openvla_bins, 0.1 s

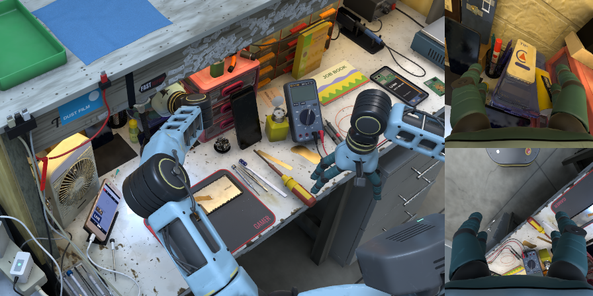R 263 79 1214, -4 65 76, -99 -10 3, 112, tips 19 -66 131, 19 66 131, -19 66 131, -19 -66 131. L -182 -143 1430, -58 -28 77, 61 -78 17, 112, tips 19 66 131, 19 -66 131, -19 -66 131, -19 67 131. Camera 1158, 4 -65 -76

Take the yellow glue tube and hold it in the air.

128 128 128 128 128 128 255 128 128 128 128 128 128 128 128 128 128 128 128 128 128 128 128 128 128 255 128 128 128 128 128 128 128 128 128 128 128 128
